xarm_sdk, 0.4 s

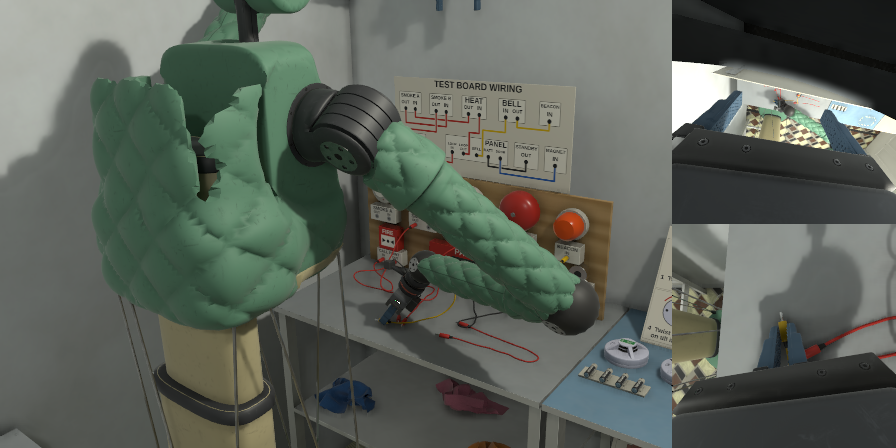R 492 24 16, -14 55 -82, 97 25 0, 11. L 883 34 812, 0 0 -100, 0 -100 0, 110. Camera -861 -1030 921, 70 63 -34, 65 -76 -6
right.set_servo_cartesian([491.6, 24.1, 15.6, -180.0, -34.9, 104.5])
right.set_gripper_position(82)
left.set_servo_cartesian([882.6, 34.2, 812.2, -179.8, 0.1, 0.0])
left.set_gripper_position(850)

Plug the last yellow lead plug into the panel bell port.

right.set_servo_cartesian([488.0, 22.8, 18.9, -179.9, -34.9, 104.0])
right.set_gripper_position(0)
left.set_servo_cartesian([882.4, 34.0, 812.4, -179.8, 0.1, 0.0])
